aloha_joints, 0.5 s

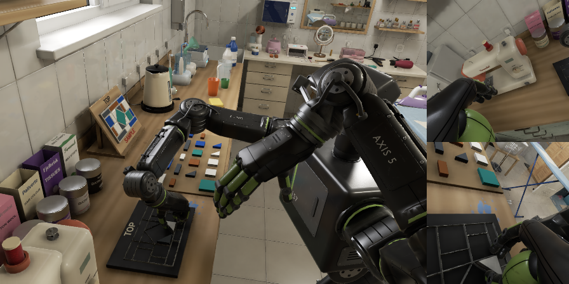R joints 98 22 -110 84 119 -106 -149, 418 -150 33, 0 0 -100, -89 -47 1, 26, tips 15 26 124, 24 68 126, 7 67 125, -10 41 62, -21 39 56. L joints 143 51 -80 117 110 -105 69, 315 185 384, 0 0 -100, -100 0 0, 96, tips 15 12 123, 21 -106 124, 4 -106 125, -13 -107 122, -28 -104 102. Torso joints 389. Base. Camera 490 589 725, -21 -85 -48, -98 19 7
[2.502, 0.894, -1.393, 2.034, 1.921, -1.841, 1.204, 1.00, 0.015, 0.012, 0.123, 0.021, -0.106, 0.124, 0.004, -0.106, 0.125, -0.013, -0.107, 0.122, -0.028, -0.104, 0.102, 1.717, 0.383, -1.920, 1.459, 2.076, -1.858, -2.595, 0.27, 0.015, 0.026, 0.124, 0.024, 0.068, 0.126, 0.007, 0.067, 0.125, -0.010, 0.041, 0.062, -0.021, 0.039, 0.056, 0.389, 0.000, 0.000, 0.000]

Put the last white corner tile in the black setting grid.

[2.503, 0.893, -1.393, 2.034, 1.922, -1.841, 1.205, 1.00, 0.015, 0.012, 0.123, 0.021, -0.106, 0.124, 0.004, -0.106, 0.125, -0.013, -0.107, 0.122, -0.028, -0.104, 0.102, 1.738, 0.396, -1.906, 1.468, 2.095, -1.881, -2.583, 0.29, 0.015, 0.026, 0.124, 0.024, 0.068, 0.126, 0.007, 0.069, 0.125, -0.010, 0.041, 0.065, -0.021, 0.039, 0.058, 0.389, 0.000, 0.000, 0.000]
